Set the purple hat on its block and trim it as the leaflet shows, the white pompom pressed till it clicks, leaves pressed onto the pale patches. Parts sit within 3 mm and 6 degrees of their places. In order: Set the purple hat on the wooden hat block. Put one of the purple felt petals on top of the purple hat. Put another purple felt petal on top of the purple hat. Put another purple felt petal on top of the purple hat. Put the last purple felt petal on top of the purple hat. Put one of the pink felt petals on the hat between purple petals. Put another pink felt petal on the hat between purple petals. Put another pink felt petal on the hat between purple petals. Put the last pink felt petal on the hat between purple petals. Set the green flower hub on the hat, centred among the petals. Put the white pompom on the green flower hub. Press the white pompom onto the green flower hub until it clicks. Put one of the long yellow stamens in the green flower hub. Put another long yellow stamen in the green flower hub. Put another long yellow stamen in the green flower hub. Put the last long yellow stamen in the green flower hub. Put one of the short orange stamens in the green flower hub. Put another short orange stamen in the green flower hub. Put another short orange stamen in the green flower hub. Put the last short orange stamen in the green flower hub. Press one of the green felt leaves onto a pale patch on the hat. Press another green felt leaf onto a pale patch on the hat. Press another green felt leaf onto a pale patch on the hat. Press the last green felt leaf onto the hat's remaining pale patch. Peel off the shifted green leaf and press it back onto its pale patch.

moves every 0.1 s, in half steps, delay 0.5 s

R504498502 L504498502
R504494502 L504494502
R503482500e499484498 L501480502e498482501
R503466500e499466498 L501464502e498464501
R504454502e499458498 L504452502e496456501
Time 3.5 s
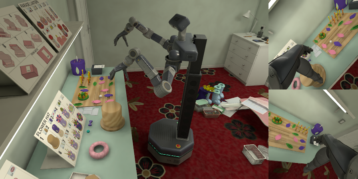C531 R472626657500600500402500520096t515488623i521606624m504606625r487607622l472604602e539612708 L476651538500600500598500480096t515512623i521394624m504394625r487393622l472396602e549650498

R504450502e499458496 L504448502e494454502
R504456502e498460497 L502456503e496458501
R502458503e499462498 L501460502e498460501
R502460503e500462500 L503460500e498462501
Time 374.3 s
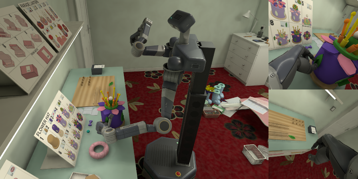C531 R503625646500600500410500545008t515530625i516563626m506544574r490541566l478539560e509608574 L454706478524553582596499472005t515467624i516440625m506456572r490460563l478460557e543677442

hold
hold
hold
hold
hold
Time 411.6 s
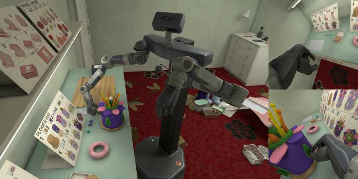C531 R439706506583549472468500405000t515538624i517554626m507543569r490541562l479540556e449642593 L532625403500600500562500578007t515469624i516438625m506457574r490460566l479461559e618611422

Rt500494500i499506500m500500502r500500502l500500502
Rt501494500
Rm499500502r500500502
Rt502496501m499500502l501500501
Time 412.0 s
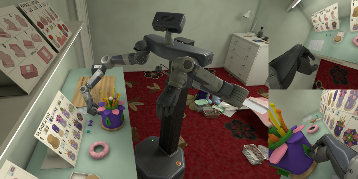C531 R439706506583549472468500405000t514536624i516556625m507543570r490540563l479539557e449642593 L532625403500600500562500578007t515469624i516438625m506457574r490460566l479461559e618611422

Rt500501500r500500501
R497498502t500502500m500500501
hold
R498498501t500502500
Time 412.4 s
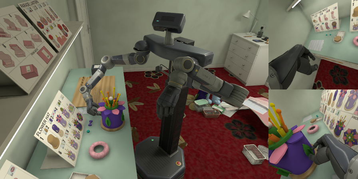C531 R439706506583549472468500405008t514530624i515562625m507543572r490540565l478539559e449642593 L532625403500600500562500578007t515469624i516438625m506457574r490460566l479461559e618611422

hold
hold
R489492505
R477486509
R474482512
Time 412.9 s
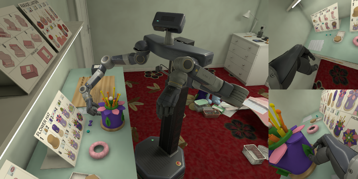C531 R439706506583549472468500405008t515530624i515563625m506543574r490540566l479539559e448642593 L532625403500600500562500578007t515469624i516438625m506457574r490460566l479461559e618611422

R475482511
R485490506
R497496502
hold
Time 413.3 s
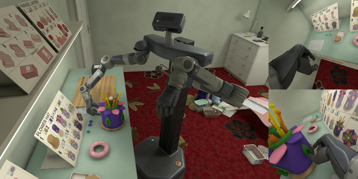C531 R437705507583549472468500405007t515531624i515563625m506543574r490540566l479539559e448642592 L532625403500600500562500578007t515469624i516438625m506457574r490460566l479461559e618611422

hold
R489472505
R475444511
R465420513
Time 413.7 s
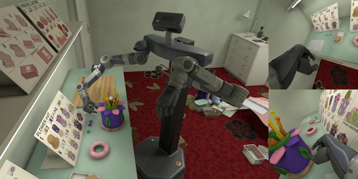C531 R432702509583549472468500405007t515531624i515563625m506543574r490540566l479539559e447641591 L532625403500600500562500578007t515469624i516438625m506457574r490460566l479461559e618611422

R458408514e488448494
R462416513
R473434510
R485462506
hold
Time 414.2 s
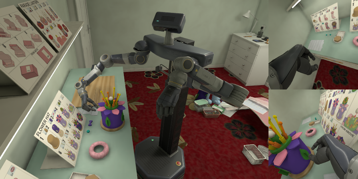C531 R429696510583549472468500405007t515531624i515563625m506543574r490540566l479539559e447637592 L532625403500600500562500578007t515469624i516438625m506457574r490460566l479461559e618611422

hold
hold
hold
hold
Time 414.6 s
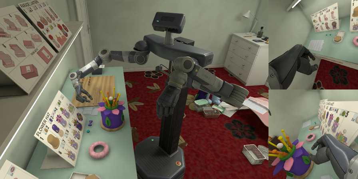C531 R421679512582549472468500405007t515531624i515563625m506543574r490540566l479539559e445627591 L532625403500600500562500578007t515469624i516438625m506457574r490460566l479461559e618611422

hold
R501502502
hold
hold
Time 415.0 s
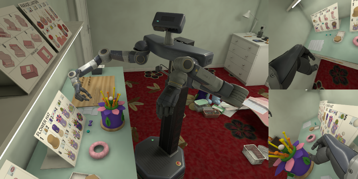C531 R420677512583549472468500405007t515531624i515563625m506543574r490540566l479539559e445627591 L532625403500600500562500578007t515469624i516438625m506457574r490460566l479461559e618611422

hold
hold
hold
hold
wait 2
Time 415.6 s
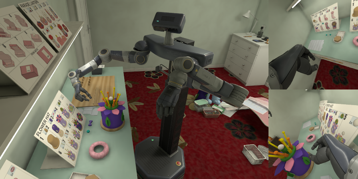C531 R420678512583549472468500405007t515531624i515563625m506543574r490540566l479539559e445627591 L532625403500600500562500578007t515469624i516438625m506457574r490460566l479461559e618611422

hold
hold
hold
hold
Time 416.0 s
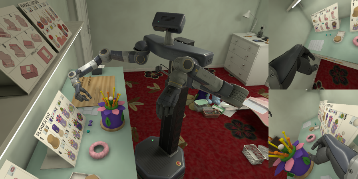C531 R420678512583549472468500405007t515531624i515563625m506543574r490540566l479539559e445627591 L532625403500600500562500578007t515469624i516438625m506457574r490460566l479461559e618611422

hold
hold
hold
hold
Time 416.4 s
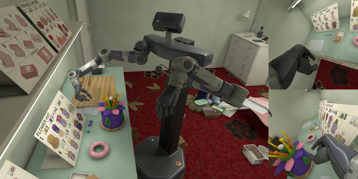C531 R420678512583549472468500405007t515531624i515563625m506543574r490540566l479539559e445627591 L532625403500600500562500578007t515469624i516438625m506457574r490460566l479461559e618611422

done
